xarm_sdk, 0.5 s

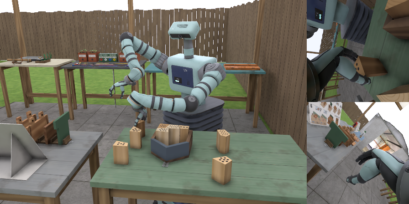R 480 -217 1017, 18 -18 -97, 69 -68 25, 51, tips 13 7 105, 18 71 106, 3 71 105. L 497 41 919, 10 -32 -94, 96 30 0, 67, tips 13 0 104, 18 -80 106, 3 -78 105. Base. Camera 1375 1171 1491, -63 -72 -30, -75 66 -2
right.set_servo_cartesian([480.0, -217.2, 1017.2, 165.3, 0.0, 45.3])
right.set_gripper_position(536)
right.move_thumb(13.0, 7.5, 104.8)
right.move_index(17.9, 70.7, 105.6)
right.move_middle(3.2, 71.0, 105.3)
left.set_servo_cartesian([497.3, 40.7, 919.2, -180.0, 19.7, 107.2])
left.set_gripper_position(703)
left.move_thumb(12.8, 0.4, 104.4)
left.move_index(17.5, -79.8, 105.6)
left.move_middle(3.3, -77.9, 105.3)
base.move(0.0, 0.0, 0.0)

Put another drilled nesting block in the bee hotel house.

right.set_servo_cartesian([479.9, -217.0, 1017.4, 165.3, 0.0, 45.3])
right.set_gripper_position(540)
right.move_thumb(13.2, 7.3, 104.8)
right.move_index(17.9, 70.9, 105.6)
right.move_middle(3.2, 71.7, 105.4)
left.set_servo_cartesian([497.1, 40.9, 911.7, -180.1, 19.7, 107.1])
left.set_gripper_position(643)
left.move_thumb(12.8, -2.6, 104.7)
left.move_index(17.4, -76.8, 105.7)
left.move_middle(3.8, -73.8, 105.3)
base.move(0.0, 0.1, 0.0)
